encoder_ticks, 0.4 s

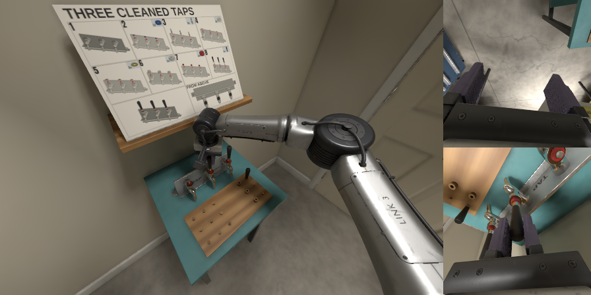R joints 103 23 -105 79 -80 80 77, 618 -106 993, 7 1 -100, 38 92 4, 21. L joints -6 122 27 121 127 -89 40, 356 353 1175, 0 0 -100, 0 -100 0, 94. Torso joints 351. Base. Head -19 44. Camera 238 -26 1424, 68 -23 -69, -32 -95 0
3217,2307,853,2948,1143,2956,2925,21,1977,3439,2359,3422,3494,1039,2504,94,351,0,0,2048,1834,2548

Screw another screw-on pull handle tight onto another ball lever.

3244,2301,810,2948,1180,2926,3526,0,1976,3439,2359,3422,3494,1039,2504,94,351,0,0,2048,1834,2548
